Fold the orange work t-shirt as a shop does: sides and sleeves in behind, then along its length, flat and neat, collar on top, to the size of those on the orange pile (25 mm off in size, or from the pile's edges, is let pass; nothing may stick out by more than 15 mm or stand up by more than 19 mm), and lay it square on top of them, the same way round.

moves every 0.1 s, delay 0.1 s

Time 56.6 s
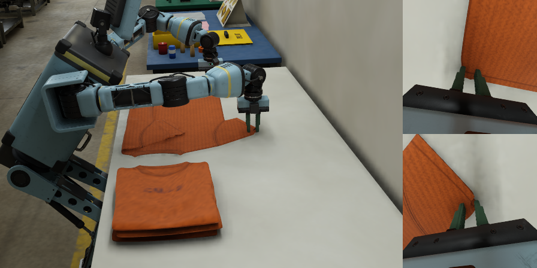C524 R542693680500600500600500504021e474639646 L506694810500600500400500496022e437618836

R498504500500500500496 L498503500500500500496
R498504500 L498503501
R498504500500500501496 L498503501500500500497
R497504500 L497503500
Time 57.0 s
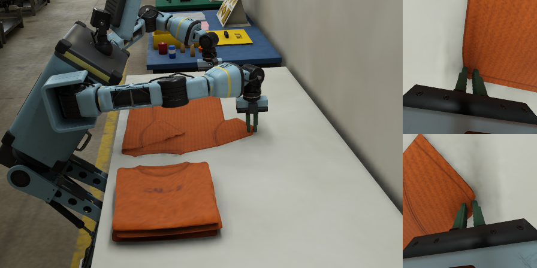C524 R541693680501600500600499504013e474639643 L505694810500600500400500496013e436618837

R498504500500500500497 L498503500500500501497
R498504500 L498503500
R498504500 L498503500
R497504500 L497503500
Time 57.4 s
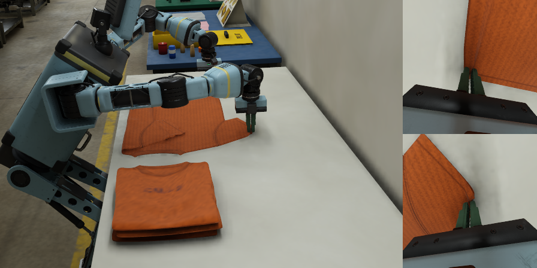C524 R540693680501600500600499504004e473638642 L504694810500600500400500495006e436618837

L497503501
hold
R499504500
hold
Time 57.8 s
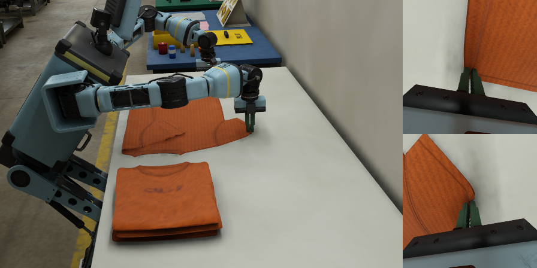C524 R540693680501600500600499504004e473638641 L504694810500600500400500496006e435618838

hold
hold
R499498499 L499500500500500500500
R499491499 L499498500501500499500
R499485500500500499500 L499495500
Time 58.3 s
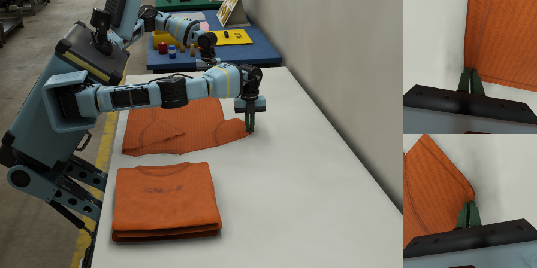C524 R539693680501600500600499504004e473638640 L504694810500600500400500496006e435618838

R497481500500500498500 L499493500500500499500
R496480500 L498491500500500498500
R495479500500500499500 L498491500500500498500
R493478500500499498500e496484491 L498491500500500498500
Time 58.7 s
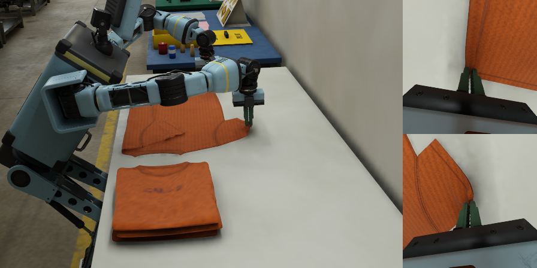C524 R538686680502600500600498504004e472634638 L503691810502600500400502496006e433616839

R492477499500500498500 L497491500
R491475499500500498500 L496491500500500498500
R489476500500500498500 L495492500500500497500
R486474499501500497500 L495491500500500496500
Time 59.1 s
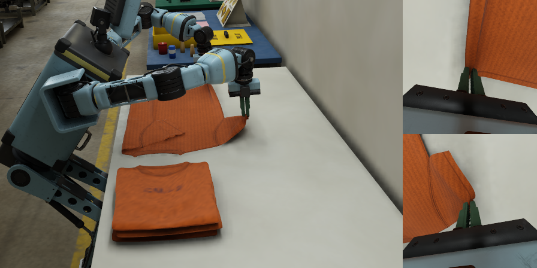C524 R535675680505600500600495504004e470628635 L502687810505600500400505496006e430614840

R482473499501500496500 L494490500501500496500
R479473498500500496500e490483482 L492490499501500497500
R477474499500500497500e488481483 L491491499500500497500
R476477499500500497500 L491493500500500496500
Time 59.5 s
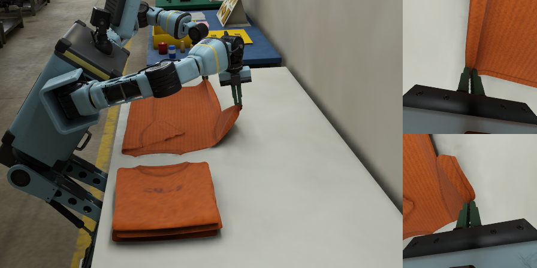C524 R528664680511599500599489505004e467622627 L499683810511599501401511496006e425613843

R475480499501500496500 L491493500500500496500
R475486498501500496500 L491495500500500496500
R475488498500500497500 L491496500501500496500
R475489499500500497500 L491497500501500496490
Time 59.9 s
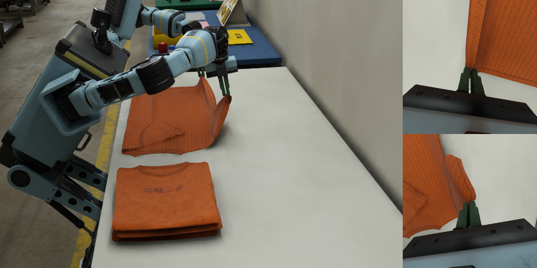C524 R517656679517598501598483504004e461616619 L495680810517599500402517496006e419614846

R475490499500500497500 L491497500500500497500
R476491498500500497500e489492486 L491497499500500497500
R477493498501500497500 L492498499500500496500
R478495498501500497500e493500488 L492499500500500497500
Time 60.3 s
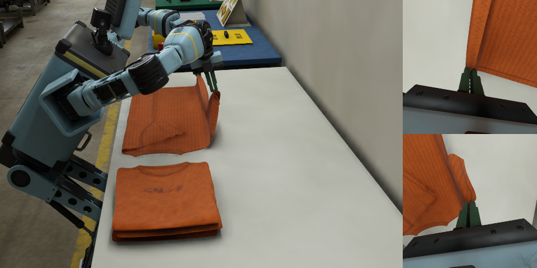C524 R506651679523597501597477504004e457613613 L491679809522598501403522496004e414616849

R479497499500500498500e497506490 L492499500500500497500
R481498499500500498500e498505493 L493499499501500497500
R484498499 L495499500
R490499499500500499500 L497500500500500499500
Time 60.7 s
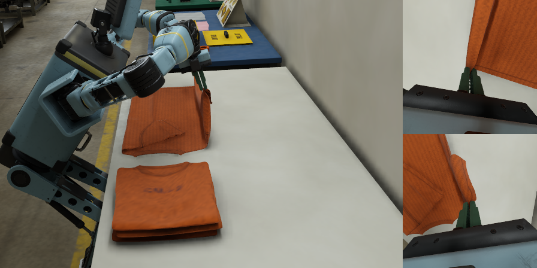C524 R497650679527596501596473504003e455614609 L488679809527596501404527496004e410618852

hold
hold
R501500500
hold
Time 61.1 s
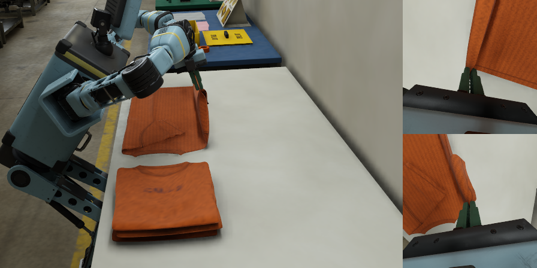C524 R495649679528596501596472504003e454614608 L487679809528596501404528496004e409619852

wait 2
B499500500
R501500499 L501500500
R502500499 L502500499 B498501500
R504500498 L504500498 B496502500
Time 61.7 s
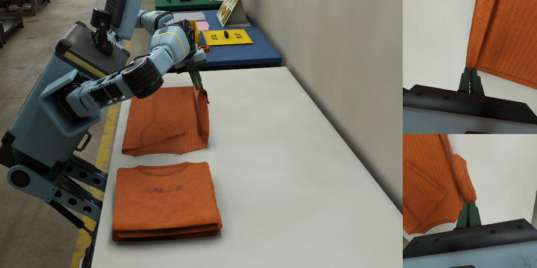C524 R495649679528596501596472504003e454614608 L487679809528596501404528496004e409619852

R505500498 L505500498 B495503500
R505499498 L505499498 B495503500
R507500497 L507500497 B494503500
R508500497 L508500496 B493503500
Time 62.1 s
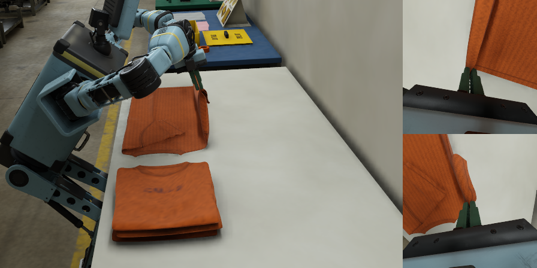C524 R495649679528596501596472504003e452615609 L487679809528596501404528496004e409617852

R508500496 L508499496 B492504500
R508499496 L509499496 B491505500
R510500496 L510501496 B490505500
R511500495 L511500495 B489506500
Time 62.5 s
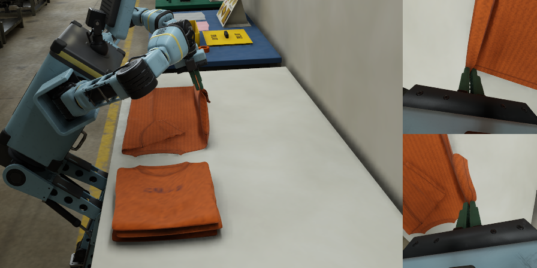C524 R495649678528596501596472504003e449615610 L487678809528596501404528496004e409615851

R512500494 L512500495 B489506500
R512500495 L512500495 B488506500
R513500495 L513500494 B487506501
R514500494 L514500493 B487507500
